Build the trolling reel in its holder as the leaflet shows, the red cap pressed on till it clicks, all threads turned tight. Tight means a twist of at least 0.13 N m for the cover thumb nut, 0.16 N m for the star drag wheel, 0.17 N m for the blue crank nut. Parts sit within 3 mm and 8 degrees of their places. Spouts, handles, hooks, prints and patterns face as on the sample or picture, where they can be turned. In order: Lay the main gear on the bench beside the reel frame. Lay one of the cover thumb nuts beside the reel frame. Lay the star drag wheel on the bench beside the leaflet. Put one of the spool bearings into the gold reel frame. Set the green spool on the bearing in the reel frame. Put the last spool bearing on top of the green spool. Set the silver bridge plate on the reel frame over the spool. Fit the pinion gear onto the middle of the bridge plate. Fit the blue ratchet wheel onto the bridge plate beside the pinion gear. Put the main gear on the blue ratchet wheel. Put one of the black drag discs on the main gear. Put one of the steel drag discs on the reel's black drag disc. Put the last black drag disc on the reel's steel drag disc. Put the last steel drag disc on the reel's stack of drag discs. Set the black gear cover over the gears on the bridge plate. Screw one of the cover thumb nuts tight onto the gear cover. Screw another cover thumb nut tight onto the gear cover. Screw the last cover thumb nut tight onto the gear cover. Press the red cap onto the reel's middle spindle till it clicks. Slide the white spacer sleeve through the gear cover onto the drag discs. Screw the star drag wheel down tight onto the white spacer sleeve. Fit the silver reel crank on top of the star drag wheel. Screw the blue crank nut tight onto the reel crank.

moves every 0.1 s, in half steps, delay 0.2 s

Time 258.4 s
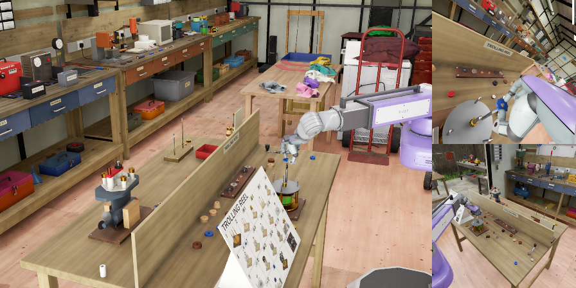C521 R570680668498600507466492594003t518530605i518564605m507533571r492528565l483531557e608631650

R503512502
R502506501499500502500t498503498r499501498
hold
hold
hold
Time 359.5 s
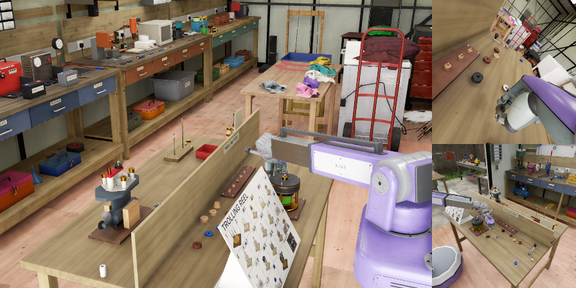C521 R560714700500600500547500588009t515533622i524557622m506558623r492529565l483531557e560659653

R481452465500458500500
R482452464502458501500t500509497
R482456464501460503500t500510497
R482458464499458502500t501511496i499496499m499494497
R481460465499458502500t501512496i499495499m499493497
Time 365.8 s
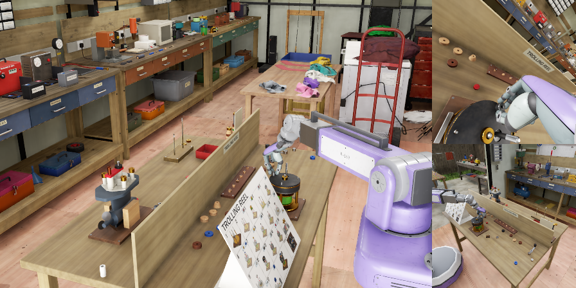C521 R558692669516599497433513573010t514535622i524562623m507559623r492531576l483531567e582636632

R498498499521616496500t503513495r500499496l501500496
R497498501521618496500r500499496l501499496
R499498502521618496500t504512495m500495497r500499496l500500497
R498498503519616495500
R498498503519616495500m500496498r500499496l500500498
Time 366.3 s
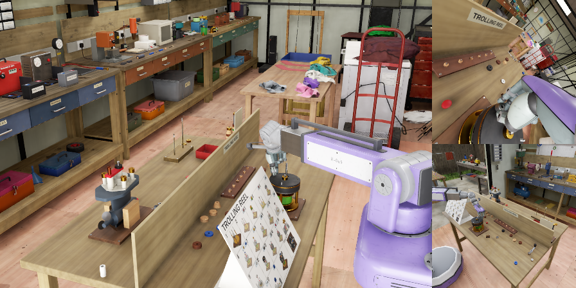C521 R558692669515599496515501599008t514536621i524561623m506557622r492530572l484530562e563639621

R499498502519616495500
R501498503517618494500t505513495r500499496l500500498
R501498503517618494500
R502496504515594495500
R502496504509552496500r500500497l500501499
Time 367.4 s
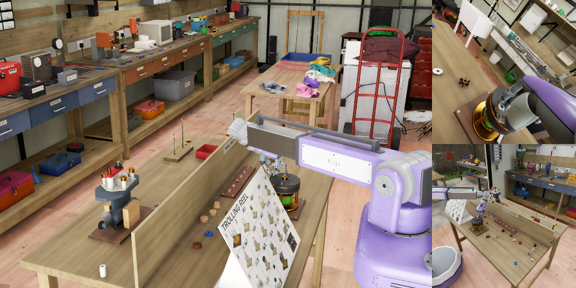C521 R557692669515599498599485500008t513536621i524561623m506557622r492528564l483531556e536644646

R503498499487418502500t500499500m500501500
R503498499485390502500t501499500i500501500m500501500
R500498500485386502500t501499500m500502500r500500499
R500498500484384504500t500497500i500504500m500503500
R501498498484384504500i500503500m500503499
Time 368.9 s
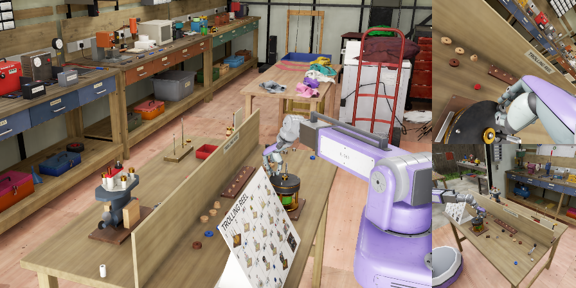C521 R557692669517599498419515557017t514532622i524563623m506566623r491530577l482532569e581636631

R501500498503534499500t501507497i499498500m500496499r500500498l501499499
R501500498511584497500t501513495i499496499m500493498r500499496l501499496
R499500497517610499500t501515494i499493498m500493497l502499496
R498498499520614498500t501512495r500499496l502499496
R498498499520616498500t502511496i499493498m499494498r500499496l502500496
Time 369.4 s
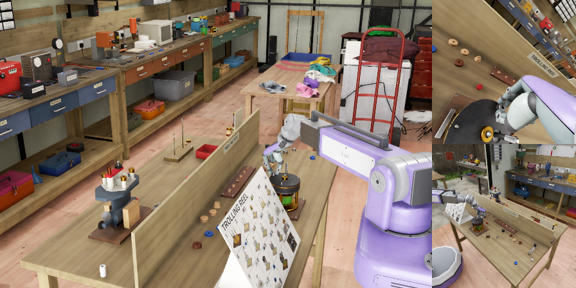C521 R558692669516599497427514566011t515536621i524561622m507563622r491531576l482532568e582636634

R497498501521618496500r500499496l501499496
R497498501519618495500r500499496l501499496
R499498502519618495500t503510496m500496498r500499496l500499496
R499498502519618495500
R502496501519620495500t504510496r500499496l500500498
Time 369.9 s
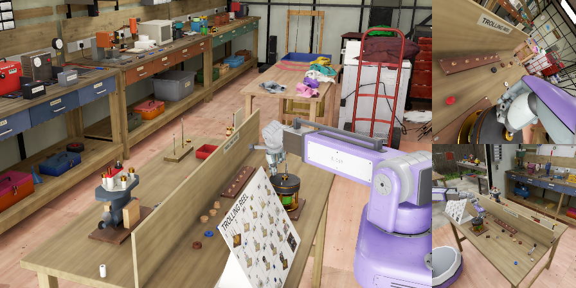C521 R557692669515599496514501599009t514537620i524560622m506562622r492529571l484530561e565639621

R502496501519618495500t504510497r500499496l500501498
R502496501519618495500
R502498501517618494500i498493498r500500496
R503498499516612496500
R503496499509574496500
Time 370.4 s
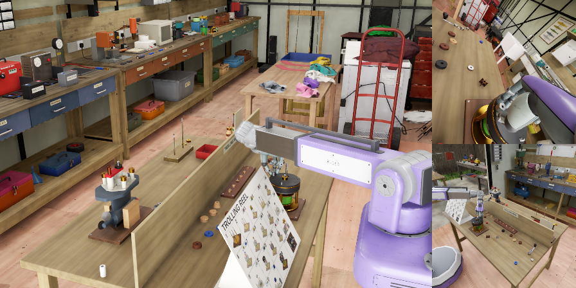C521 R557692669514599498590488542009t515537621i525560622m506561621r492528566l483531557e543642632

R503496499504534498500
hold
R504498498
hold
Rt501505498i499496499m500499500
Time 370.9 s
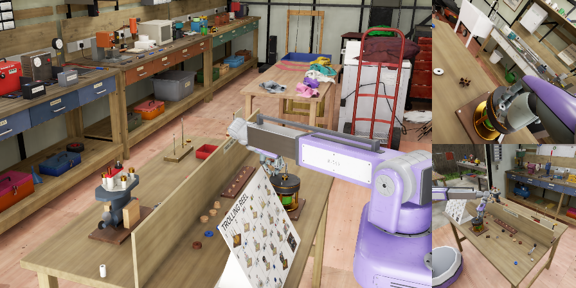C521 R557692669515599498599485500009t515537621i524560622m506561621r492528565l483531557e536644646

R503498499501504498500t500501500i500501500m500501500r500500501
R503498499496480500500t500499500r500500501
R501498498490438501500i500501500m500501500r500500499
R501498498485402502500t500499500i500501500m500501500r500500499
R501498498485388502500
R501498498484384504500
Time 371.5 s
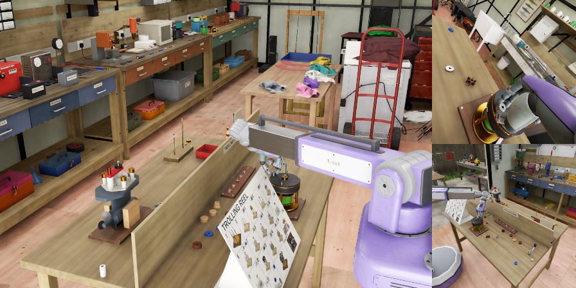C521 R557692669515599497596486525013t516535621i524562622m506563621r492528566l483531557e537644642

R502498497484384504500t500501499
R501498498484382504500i500499500
R501498498484382504500
R503498499484384504500
R503496499484386504500
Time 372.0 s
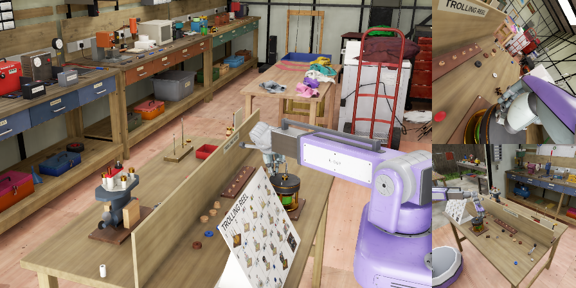C521 R557692669516599497532498595013t516534621i524562622m506563621r492528566l483531557e555640623

R502498501483386506500
R502498501483384506500
R502498501483384506500t499497501i499500500m500504501r499503512l499501514
R501496503483384506500i499499500
R499496502484406507500
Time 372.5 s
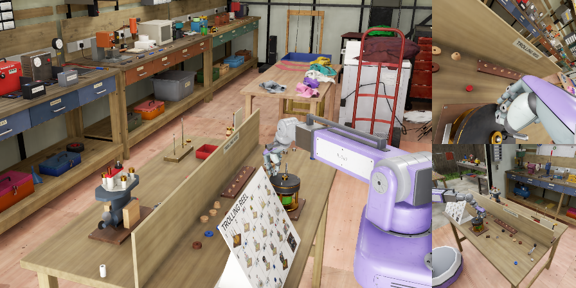C521 R557692669517599497439513578013t516534621i524561622m506563621r492528566l483531557e577637626

R499496502490446506500i500498500
R500498500499502502500m500501501
R500500500507560500500i500498500
R499500497514600497500t500502500i500501500
R499498497518616497500t501508498i499498500m500497499r500499498l501500499
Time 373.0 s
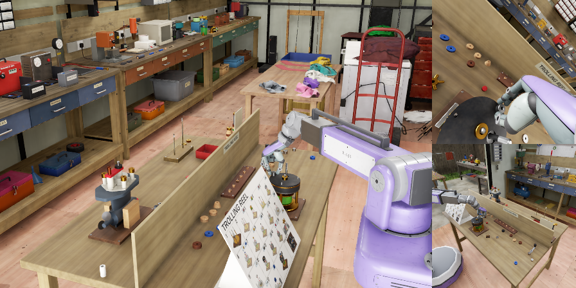C521 R557692669516599498409515539018t515531622i524560622m506567623r491531578l482532570e584636639

R498498499520616498500t502513496i499496499m500494498r500499496l502499496
R498498499520616498500t502514495i499493498m500492497
R497498501521616496500i499492498r500499496l502499496
R499498502519616495500r500499496l502500496
R499498502519618495500r500499496l501499496
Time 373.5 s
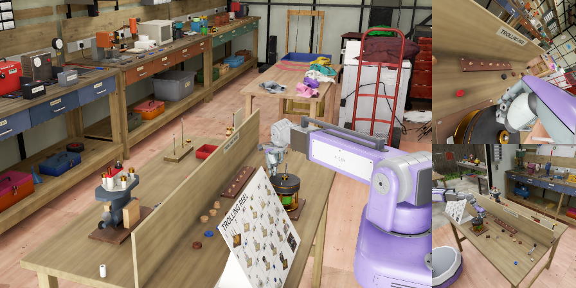C521 R557692669515599496485506599010t515536621i524560622m506563621r491531575l483531566e571638622

R501498503519620495500t502511496i498492498m500496499r500499496l501499496
R502496501519618495500r500499496l500500497
R502496501517618494500r500499496
R502498501517618494500r500499496l500500498
R503498499517618494500r500499496l500501498
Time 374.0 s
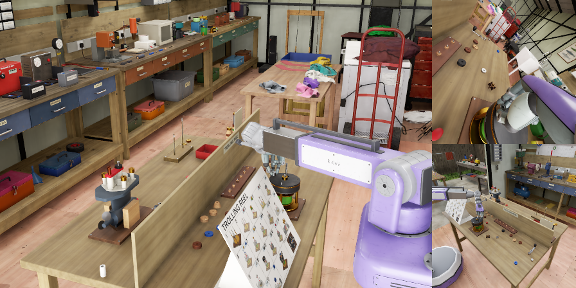C521 R557692669514599498574491566009t515537620i524559622m506562622r491529570l484530560e548642627

R503496499512592496500
R501496498507550497500r500500496l500501499
R502496497
Rt502509497i499493498m500497499r500500497l501500499
Rt502511497m500496499
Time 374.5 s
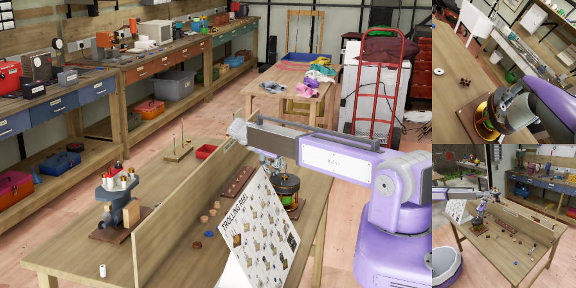C521 R557692670515599498599485499009t515537620i524559622m506562622r492528566l483531557e536644646

Rt501509498i499494499m500497499
R502498497500500500500t500503499i499498499m500499499r500501500l500500501
R503498499499496502500t500500499i499500500m500501500r500500501
R503498499493458500500t500499499i499501500
R501498498487416502500i500501500m500501500
R502498497485390502500t500499500i500502500m500502500
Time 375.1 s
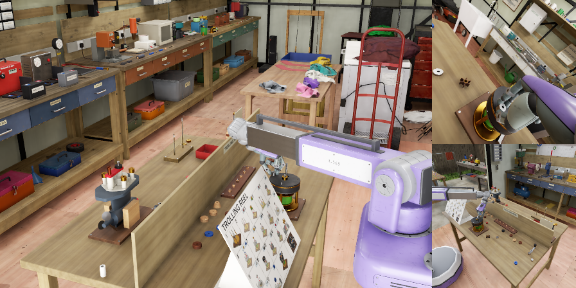C521 R557692670515599498599485499010t515535621i524559622m506562622r492528566l483531557e536644646

R501498498484384504500i500502500m500502500
R501498498482382503500
R501498498482382503500t499500500m500499500
R501496498484382504500
R501496498485382505500m500497500
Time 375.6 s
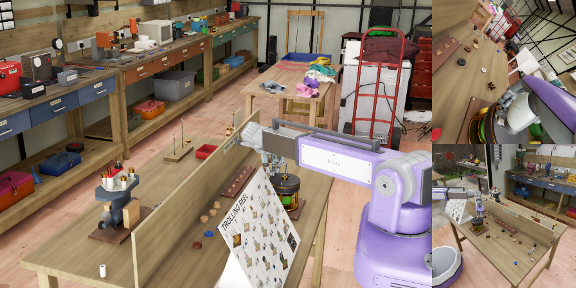C521 R557692669515599496567492574015t515533621i524562622m506565622r492528566l483531557e548642628

R501496498484382507500m500498500
R503498499483382506500
R502498501484382504500
R501496503485382505500t500499501i500501501m500502501r499503512l499502514
R501496503484384507500t500502501i500498500
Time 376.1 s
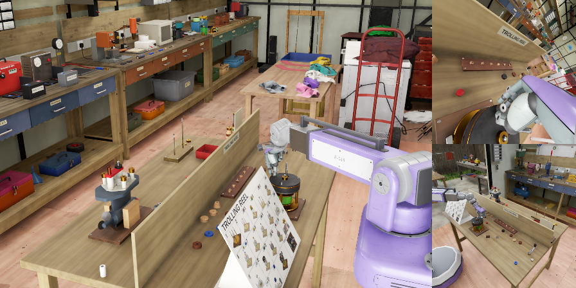C521 R557692669516599496475508596014t515533621i524562622m506563622r492528566l483531557e571638623

R501496503484390507500t500498501
R501496503490424506500i500496499
R501496503495470504500t501504499i500499500m500498499r500500499l500500501
R500498500504532500500t501511496i499498499m500495498r500499496l501499498
R501500498513582498500t501513496i499498499m500494498l501499496
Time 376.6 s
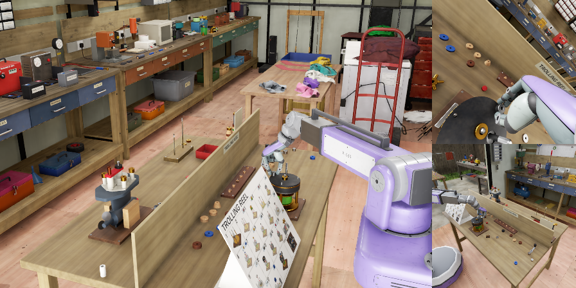C521 R557692669516599498410516540016t515531622i524560622m506564623r491531579l482533570e584636639

R499498497518608497500t501510497m500497499r501499496l502499496
R498498499518614497500t502509497i500496499m500498499r501499496l502499496
R496498500520616498500t503509497i499494499m500497499r500499496l501500496
R497498501521618496500t503511497m500496499r500499496l501499496
R497498501522616494500t504512496i499494499r500499496l501499496
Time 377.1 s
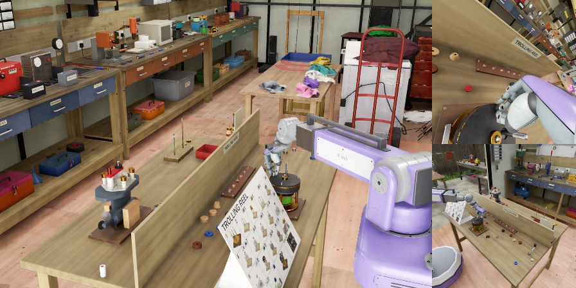C521 R558692669515599496457511590010t514535621i524560622m506560621r492530574l484531565e577637627

R497498501520616493500m500495498r500499496l501500496
R497498501519616495500t504513496i499492498m499493498r500499496l500500497
R498498503519616495500m499493497r500499496
R499498502519618495500r500499496l500500498
R499498502519618495500
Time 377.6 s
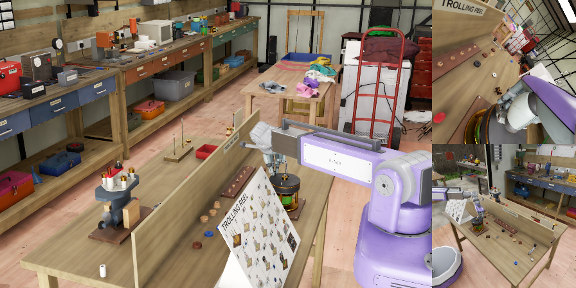C521 R557692669514599497552495586009t514536621i524559622m506560622r492528569l484530559e555640623

R499498502517616494500
R499498502516610496500t505513495r500501498
R500498500510574494500
R500498500504532498500
Rt505512496i498492498m500493497r500501497
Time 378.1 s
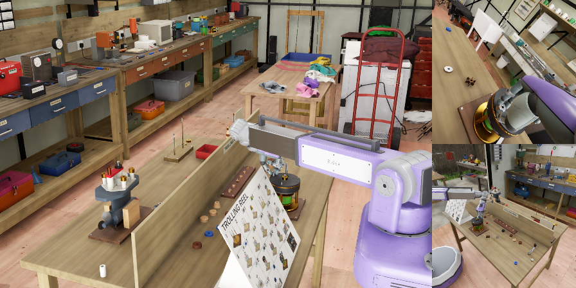C521 R557692669514599498598486514008t514536621i524559622m505560622r492528566l484530557e537644642

hold
hold
R500498500501502498500t502506498i499496499m500496499r500500499
R501498498500496500500t500501500i501500500m500501500r500500501
R503498499495460501500t500499500i500501500
R503498499487418502500
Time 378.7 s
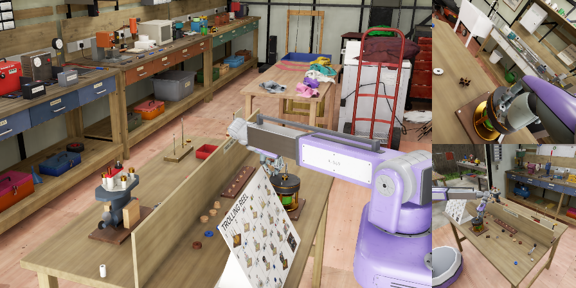C521 R557692669515599498599485499008t514536621i524559622m505560622r492529564l483531556e536644647

R501498498483390501500t500499499i499501500m500501499
R501498498483384501500m500501500
R501498498484384504500t500497500i500504501m500503500
R503498499484384504500
R503498499484384504500t500498500i500502500m500501500
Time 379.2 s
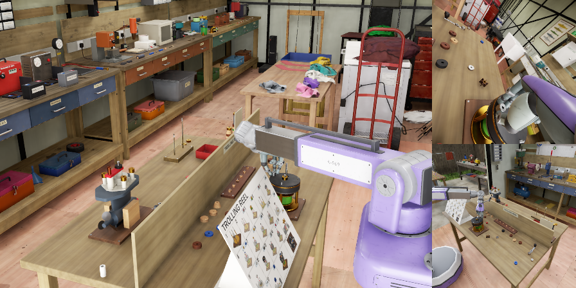C521 R557692669516599497579490560013t514534621i524561623m505562622r493529566l484530557e544642631

R503498499484382504500i500502500r499500503l500500502
R501498498483384506500t501499501i500501500r499501507l499500508
R503498499483384506500m501501501r499501505l499500507
R502498501483386506500l499502510
R502498501483386506500t500501500i500498500m501500501r500502507l500502508
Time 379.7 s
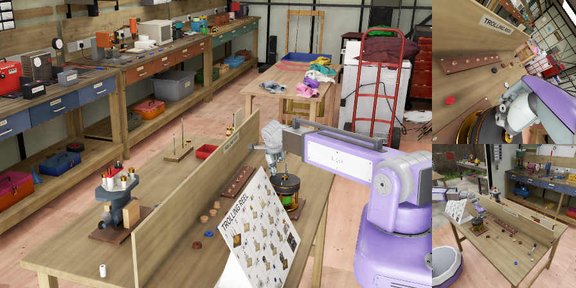C521 R557692669517599496493505600018t514531621i524565623m505564622r492529569l483530559e567639622

R502498501483384506500t500505500i500494499m500496500l500502507
R502496501483390506500m500494500
R499496502487424506500t500505500i500495499m500494500
R499498502495470504500t500500499i500498500
R498500499503532502500t500503499i500503501m500499500
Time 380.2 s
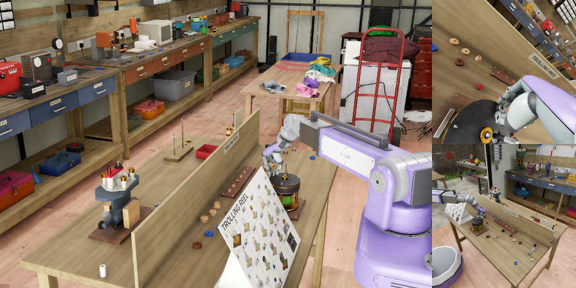C521 R557692669517599498415516550013t515533622i524561622m506562623r492531578l482532570e583636636

R501500498510582499500t500509497i499501500m500498498r500499498l501500499
R499498497515610498500t501515495i499497499m500495497r500499496l501499496
R499498497518616497500t502516494i499494498m499492496l502499496
R497498498521616496500r500499496l502499496
R496498500521616496500t504514495r500499496l502499496
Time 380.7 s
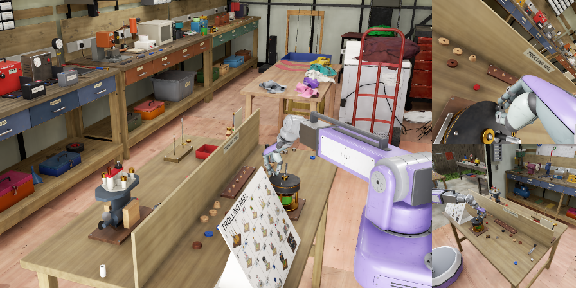C521 R558692669516599496433514573011t514535622i524561623m506559623r492531577l482532569e580637630

R497498501521616496500r500499496l501499496
R497498501519618495500r500499496l501499496
R497498501519618495500r500499496l501499496
R498498503519618495500r500499496
R498498503519618495500i499494499m500492496r500499496l500500498
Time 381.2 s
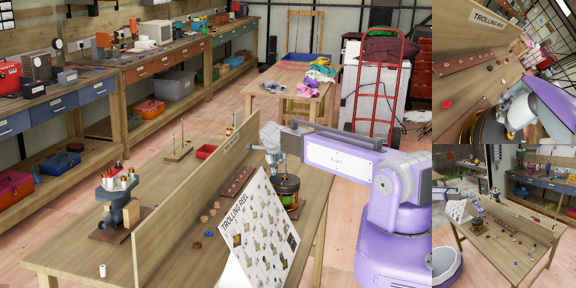C521 R557692669515599497525500597009t514536621i524560622m505559623r492530572l484530563e560640622

R499498502519618495500t503512496r500499496
R499498502517618494500
R501498503515610495500m500491496r500500496l500501499
R501496503509574496500
R502496501504532498500
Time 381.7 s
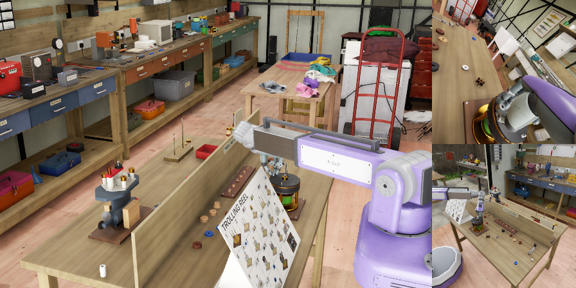C521 R557692669514599498594487532008t515537621i524561623m505559623r492528567l483530559e539643637

hold
Rr499501497l501501500
hold
R502498501500502500500t501506498i499497499m500496498r500500499
R502498501500504500500t500501500i500501500m500499500r500499501l500499501
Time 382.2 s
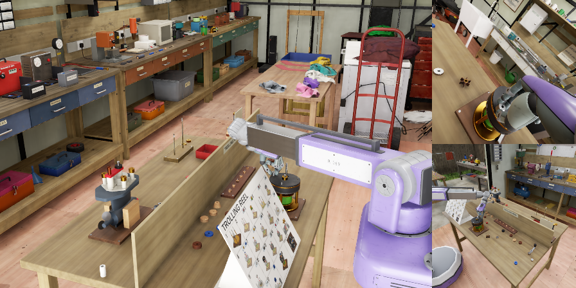C521 R557692669515599498599485500008t515537621i524560622m506559623r492529565l483531557e536644646

R502498501497482501500t500499500m500501500
R503498499490438501500
R501498498485400502500t501499499i500501500m500501499
R501498498483386501500t500499500
R501498498484384504500t500497500i500504501m500503500
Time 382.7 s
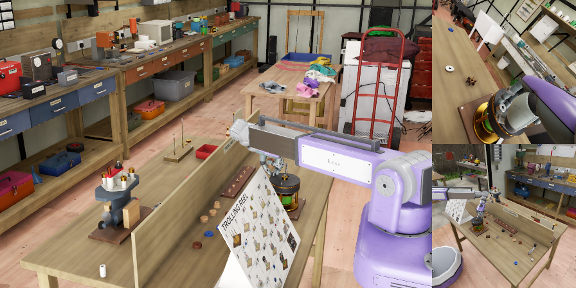C521 R557692670515599497598486516011t514535622i524562623m505561623r492528566l483530557e537644642

R501498498484384504500m500503500
R502498497484384504500t500497500i500502500m500502500
R501498498484384504500t500499500m500501500r500500503l500501504
R503498499483384506500t500499500r500501506l500500505
R503498499483386506500m501501500l500501510
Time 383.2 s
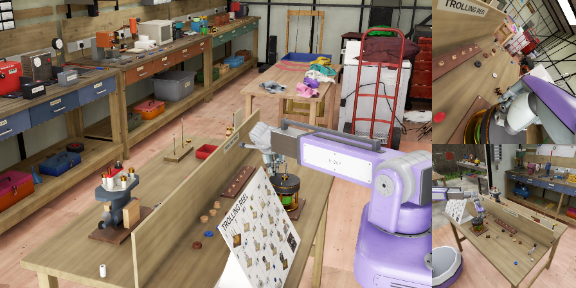C521 R557692669516599496532498595019t515531622i524565623m505564623r492528566l483530557e555641623

R503498499483386506500r499503507l500501506
R502498501483384506500r499502505l500501504
R502498501483384506500t500503500i500498500m500496500r499502505l500502506
R501498503483384506500t500504501i500497500m500495500
R499496502484406507500i500496500m500495500l500501504
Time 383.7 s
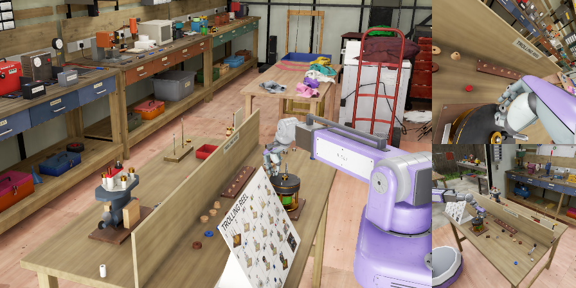C521 R557692669517599497440513579019t515531621i524565623m506565623r491530575l482531566e577637626

R499496502490444506500t500504500i500496499m500496500
R499498497499502502500t500500499i500496499
R499500497507560500500t500504498i499501500m500499499
R499500497513600498500t500510496i499499500m500496498r500499497l501500499
R499498497517614499500t501515495i499496499m500494497r500499496l501499496
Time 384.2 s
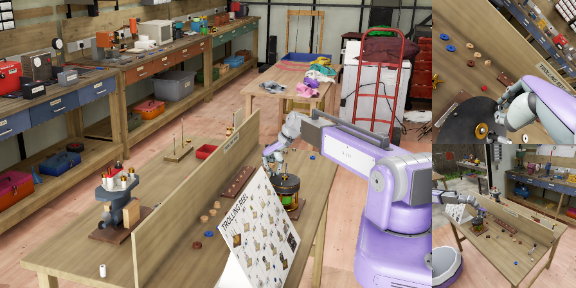C521 R557692669516599498409515539012t516532623i524560622m506560623r491532579l482532570e584636639

R498498499520616498500t502515495i499494499m499492497l502499496
R498498499521618496500r500499496l502499496
R497498501519618495500i499494498r500499496l502500496
R497498501519618495500r500499496l501499496
R499498502519618495500m500492496r500499496l501499496
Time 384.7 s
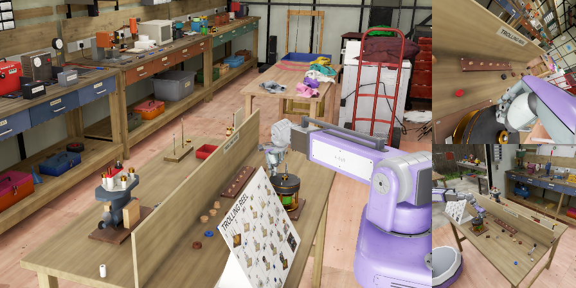C521 R557692669515599497485506599009t515536621i524560622m506559623r491530575l483531565e572638623

R499498502519618495500t503512496r500499496l500499496
R499498502519618495500
R499498502519618495500r500499496
R499498502517616494500r500499496l500501499
R499498502516618496500
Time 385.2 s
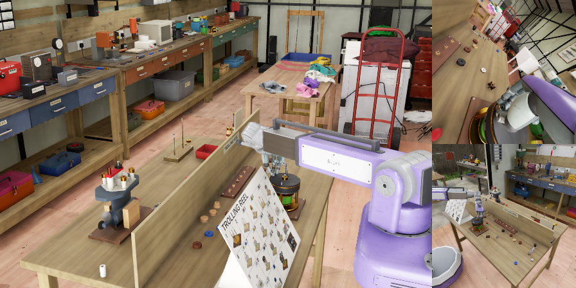C521 R557692669514599497574491566008t515536621i524560622m506559623r491529570l484530559e548642627

R502498501514596497500i498494499r500500496l500501499
R502498501507552497500
R501498498502518497500
R501498498
Rt502506498i499495499m500494497r500500497l501500500
